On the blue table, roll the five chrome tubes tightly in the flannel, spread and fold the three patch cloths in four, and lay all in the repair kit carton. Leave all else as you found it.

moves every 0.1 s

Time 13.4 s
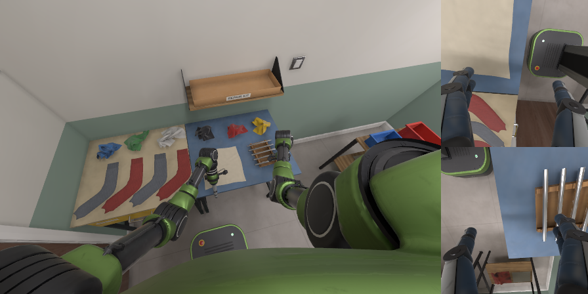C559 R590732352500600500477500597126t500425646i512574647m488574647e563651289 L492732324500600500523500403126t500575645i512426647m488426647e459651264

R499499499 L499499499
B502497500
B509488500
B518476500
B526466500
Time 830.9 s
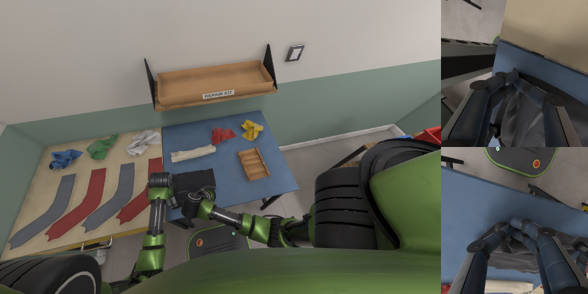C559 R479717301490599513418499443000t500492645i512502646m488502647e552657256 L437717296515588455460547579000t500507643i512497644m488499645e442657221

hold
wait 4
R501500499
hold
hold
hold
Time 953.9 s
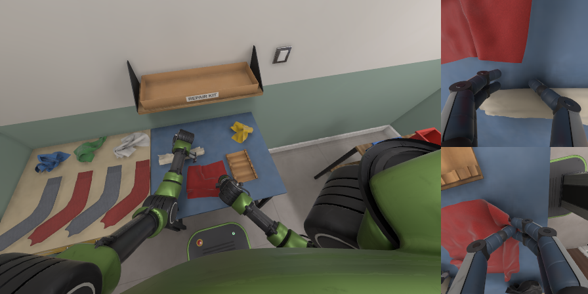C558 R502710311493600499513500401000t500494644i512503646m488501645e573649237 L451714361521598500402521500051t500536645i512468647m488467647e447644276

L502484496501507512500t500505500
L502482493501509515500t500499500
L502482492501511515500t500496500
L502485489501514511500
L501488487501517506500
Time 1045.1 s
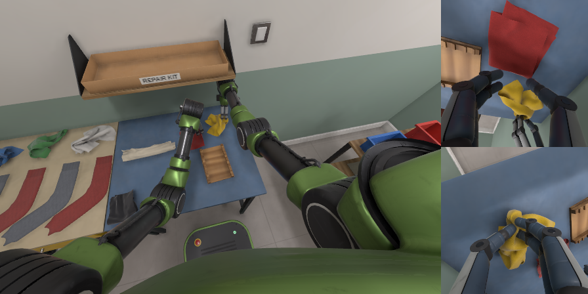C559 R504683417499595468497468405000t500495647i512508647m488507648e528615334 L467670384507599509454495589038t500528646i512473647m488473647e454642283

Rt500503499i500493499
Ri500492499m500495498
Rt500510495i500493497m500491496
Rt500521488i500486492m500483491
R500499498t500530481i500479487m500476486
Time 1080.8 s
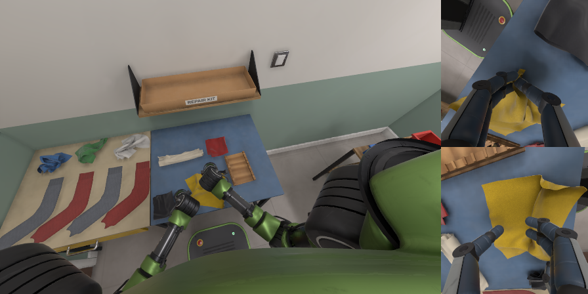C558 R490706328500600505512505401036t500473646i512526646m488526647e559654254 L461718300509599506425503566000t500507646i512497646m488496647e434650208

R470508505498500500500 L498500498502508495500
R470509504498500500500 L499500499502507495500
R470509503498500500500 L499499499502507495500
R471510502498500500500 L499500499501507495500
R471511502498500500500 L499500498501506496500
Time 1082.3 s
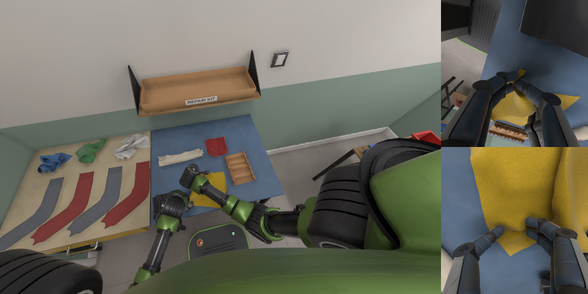C558 R466721333500600499512499401035t500475645i512526646m488527647e539653269 L460719300526596506443510581000t500507646i512498646m488496647e438648199

R498501512
R497501514t500497501
R497501514
R497501514m500499500
R497501514t500497501
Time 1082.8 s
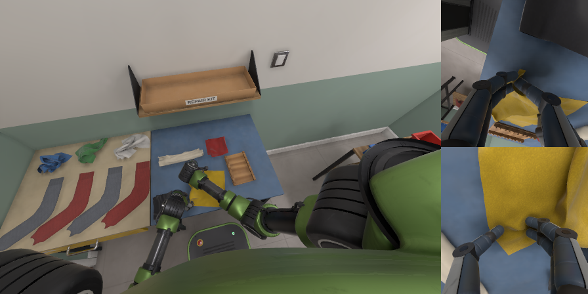C558 R464721339500600499512499401035t500474645i512526646m488526647e536652272 L460719300526596506443510581000t500507646i512498646m488496647e438648199

R498501514m500499499
R498501514t500497501
R498501514
R497502514
R497502514t500496501m500501501
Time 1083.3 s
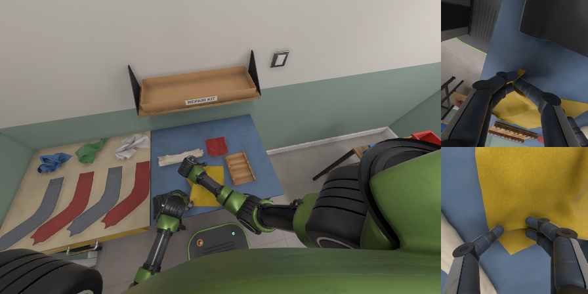C558 R463721344500600499512499401035t500474645i512526646m488525646e532651276 L460719300526596506443510581000t500507646i512498646m488496647e438648199

R497501513
R498501512
R499502510
R499502508
hold
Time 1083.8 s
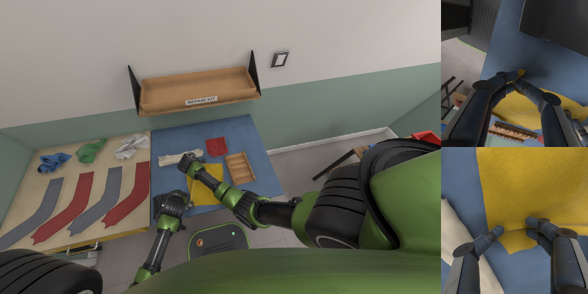C558 R461721349500600499512499401036t500474645i512526646m488527647e529649279 L460719300526596506443510581000t500507646i512498646m488496647e438648199

Rt500495501m500499500
hold
Rm500498499
Rt500494501
Rm500498499
hold
Ri500500501m500499500
Rt500493501
hold
hold
Rm500501500
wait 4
Rt500494502
hold
hold
Ri500500499
hold
Rt500494501
hold
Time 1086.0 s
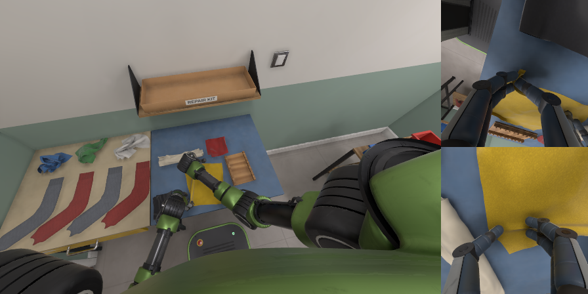C558 R461721350500600499512499401036t500473646i512526646m488526646e529649279 L460719300526596506443510581000t500507646i512498646m488496647e438648200

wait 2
Rt500493501i500501500m500501500 L499501499t500471482m500524487
Ri500501501 L498502499t500480487i500512492m500515491
L497503498t500501496i500493498m500495497
Rt500493501 L496503498t500518499i500483500m500481499
L495502498t500521500i500475501m500478500
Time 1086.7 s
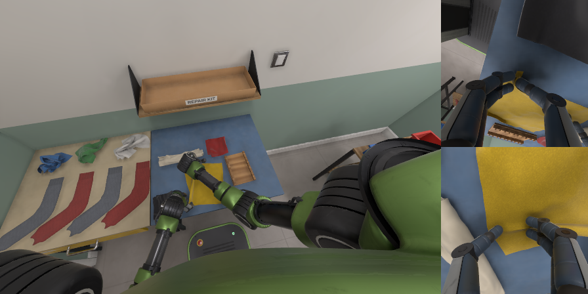C558 R461721350500600499512499401039t500471646i512527647m488526646e529649279 L459720300526596506443510581010t500515644i512489645m488488645e439647199

Rt500493501 L495500499t500521502i500477502m500478502
Rt500495501 L496499499t500509501i500488501m500489501
L496499499
R501500500t500498500i500499499 L497497499t500499500
R501498500t500504499i500496499m500498500 L497495499
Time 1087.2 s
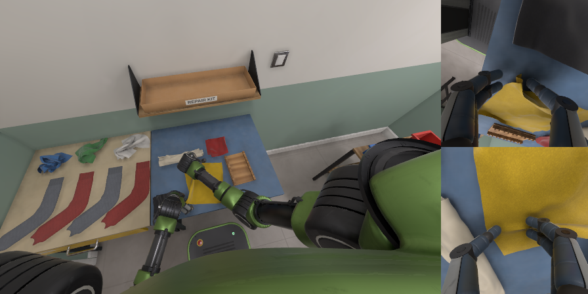C558 R461721350500600499512499401041t500469646i512526646m488527646e529649279 L457719299526596506443510581039t500529645i512472647m488473647e440647198

R501494500t500508498i500494498m500495499 L498492499i500501500
R502490499t500511498i500493499m500494499 L499490499
R504487498t500500501i500503501m500502501 L500488500500501501500
R508486495500499500500m500504501 L500487501500502502500
R514483493 L500484505500505504500
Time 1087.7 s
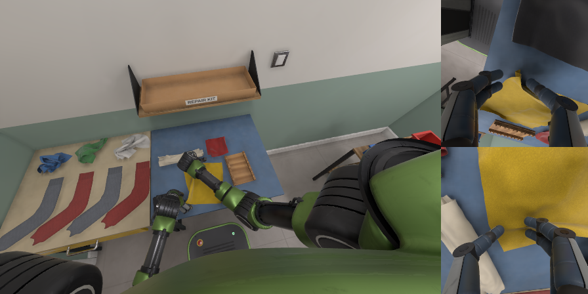C559 R460720345500600499511499401035t500473646i512525647m488526646e527653274 L453719296525597505445509583038t500528645i512473646m488473647e437651194

R521481491501499500500t500498500 L499482509500506505500
R527481489501499500500 L498482513501508506500
R531484487501499500500 L498485516501508507500
R535488484 L498491519500509507500
R536492483500499500500 L498495520499509508500
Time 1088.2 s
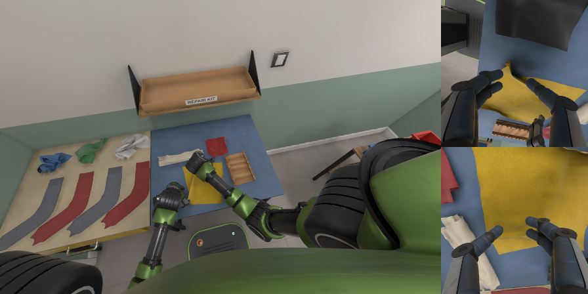C558 R475710344500600500514500401037t500472645i512527647m488527646e541653270 L455709306516599503454504588038t500528645i512473646m488473647e441649202

R537496482500499500500 L499498521499509508500
R537497483 L499499522499509508500
R537498482 L499500523500508507500
R536498482500499500500 L499500523500508506500
R535499482 L500499522500507506500
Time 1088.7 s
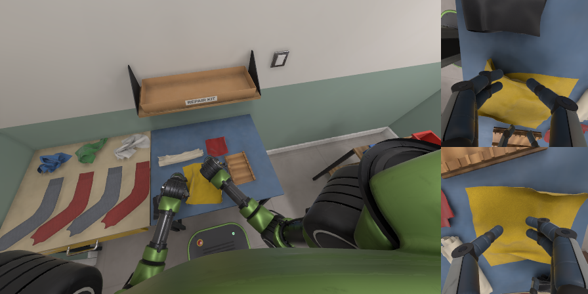C559 R488712332500600500514500401037t500472645i512527647m488527646e550658254 L451713312505600501466501594038t500528645i512473646m488473647e438656209

R532499483 L500499520499506505500
R526499487 L500499517500505504500
R519499490 L500499513500503503500
R511500494 L500499507
R505500496 L500500502500501501500
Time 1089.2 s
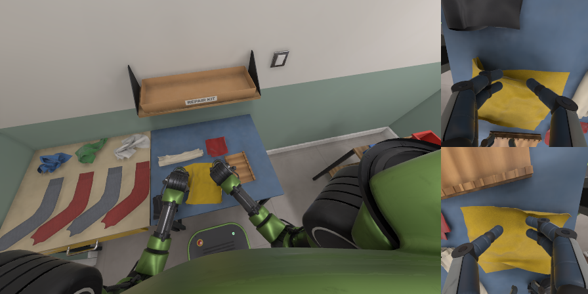C558 R500709332500600500515500401037t500472645i512527647m488527646e561654251 L453709322500600500470500596038t500528645i512473646m488473647e443653220

hold
hold
hold
R499500496 L500500501
R497502493 L501502502
R494504488500501499500 L501504505
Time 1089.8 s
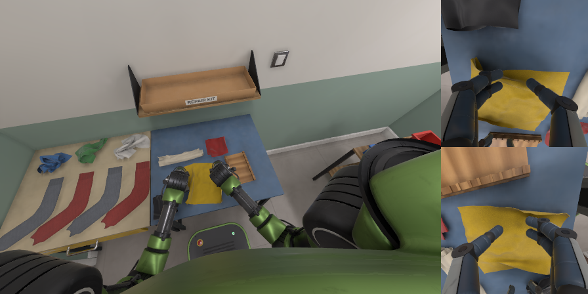C558 R499709330500600500515500401037t500472645i512527647m488527646e561653250 L453709323500600500471500596038t500528645i512473646m488473647e443653221

R492505484 L501506506
R491506480499502500500 L501507508
R490507478499502500500 L501508508499500500500
R490509478499503500500 L501509509499501500500
R490510478499503500500 L501510509
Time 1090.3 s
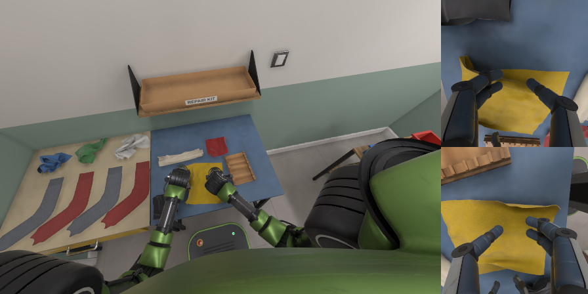C558 R496712323501600499513499401037t500472645i512527647m488527646e564653250 L454712326500600499471501596038t500528645i512473646m488473647e444654225

R492513479499503500500 L500512509
R493514481499503500500 L500514507
R494516483 L500515506
R496517486 L500516505
R498515490 L499513503
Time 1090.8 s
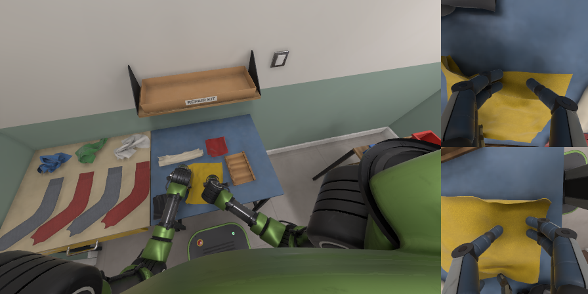C558 R492718315501600498509498400037t500472645i512527647m488527646e565653251 L454719330500600499472501596038t500528645i512473646m488473647e445654229

R499512494 L499510501
R500507497 L499505500
L498502499
L497501498
L495501498m500501500
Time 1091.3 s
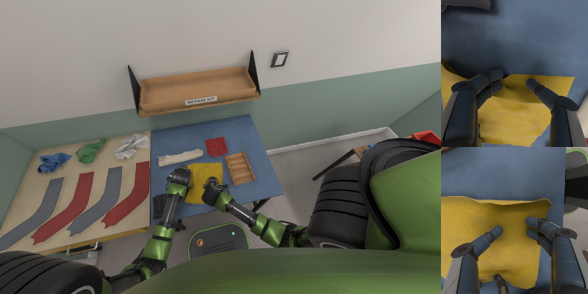C558 R492721314501600499509499400037t500472645i512527647m488527646e565653252 L453721331500600499472501596038t500528645i512473646m488473647e445654230

L493501498
L492501497
Rt500499501 L492501497
L492501496
L493501497
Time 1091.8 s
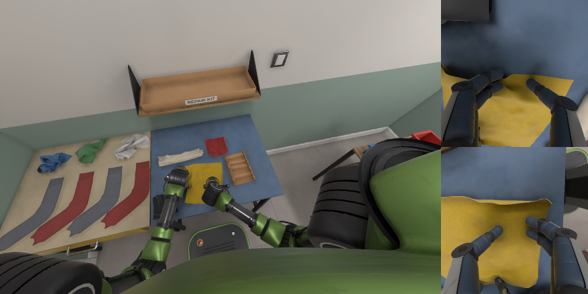C558 R492721314500600499509499400038t500472645i512527647m488527646e565653252 L450721330500600499472501596037t500528645i512473646m488474646e445654229

L494501497m500499500
L495501498
hold
R500501499 Lt500500501
R501500499
R502500499
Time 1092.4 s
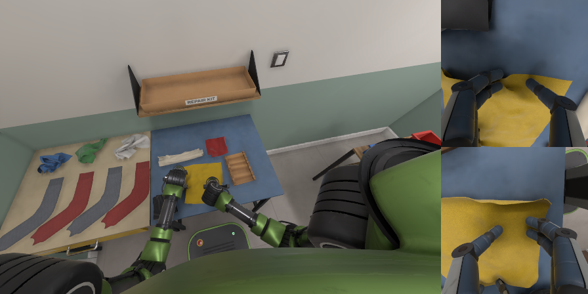C558 R492721314501600499509499400038t500472646i512527647m488527646e565653252 L448721330500600499472501596037t500527646i512473646m488473646e445654228

R504500500
R507500501 Lt500501500
R510500502
R511500502 L500501498499500500500
R511500502
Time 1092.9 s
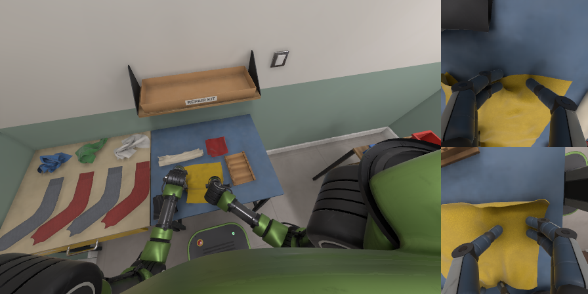C558 R495721315501600498509498400038t500472646i512527647m488527646e567653250 L448721330500600499472501596038t500528646i512473646m488473646e445654228

R512500502 Lt500501500
R512500502 Lt500501500
R511500502
R511500502
R511500502
